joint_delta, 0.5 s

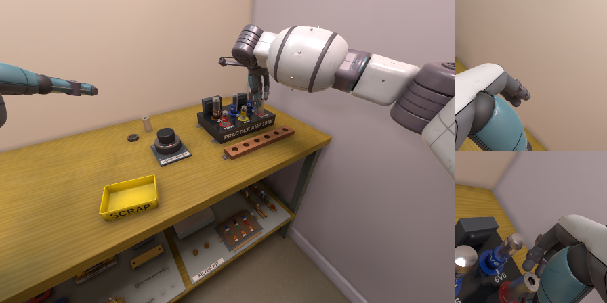R joints 129 40 -86 80 46 -95 74, 947 -338 118, -1 -20 -98, 76 -64 12, 32, tips 21 30 153, 34 82 154, 9 84 154. L joints 92 49 -34 144 15 -106 133, 691 211 298, 85 -40 -34, -44 -90 -5, 119, tips 21 13 152, 30 -130 154, 6 -130 154. Torso joints 273. Base. Head -14 38. Camera 264 -21 415, 77 -20 -61, -25 -97 0

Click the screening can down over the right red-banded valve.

R497533539515552544513478t500514500i500492500m500490500 L498501499500499501501500 T501 B500500500
